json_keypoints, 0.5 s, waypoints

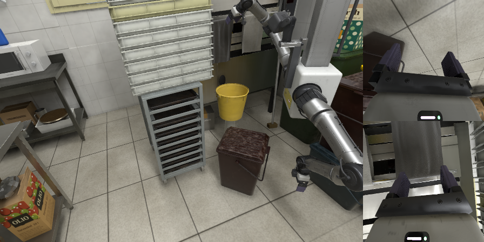R 470 -382 1195, 52 -50 -69, 70 71 1, 70. L 4 323 383, 0 0 -100, 0 100 0, 94. Base. Camera 386 1176 1371, 28 -78 -55, -96 -28 -10
{"right": {"points": [407.5, -321.6, 1277.6, 438.3, -414.3, 1194.5, 501.5, -349.7, 1195.1]}, "left": {"points": [4.2, 323.4, 502.9, 4.2, 380.4, 382.9, 4.2, 266.4, 382.9]}, "base": [0.0, 0.0, 0.000]}

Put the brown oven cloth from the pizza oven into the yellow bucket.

{"right": {"points": [444.5, -353.0, 1310.9, 466.6, -460.5, 1244.7, 540.0, -407.8, 1245.3]}, "left": {"points": [3.8, 323.6, 503.1, 3.8, 380.6, 383.1, 3.8, 266.6, 383.1]}, "base": [0.2, 0.3, 0.000]}
